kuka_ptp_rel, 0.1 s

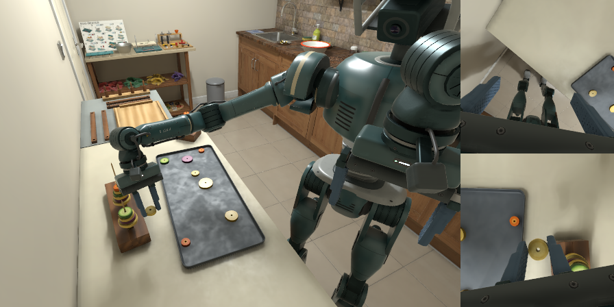R joints 49 49 -27 64 -105 97 -74, 534 -420 141, 10 36 -93, 96 -28 0, 31. L joints 122 21 -100 80 -61 97 -122, 474 81 403, 0 0 -100, 0 -100 0, 110. Torso joints 494. Base. Camera 807 68 690, -65 -49 -57, -60 80 0

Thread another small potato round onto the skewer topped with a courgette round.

R: PTP_REL {A1 1.80, A2 0.12, A3 0.02, A4 -2.07, A5 -0.95, A6 -0.32, A7 2.14}
R: GRIP(28.1)
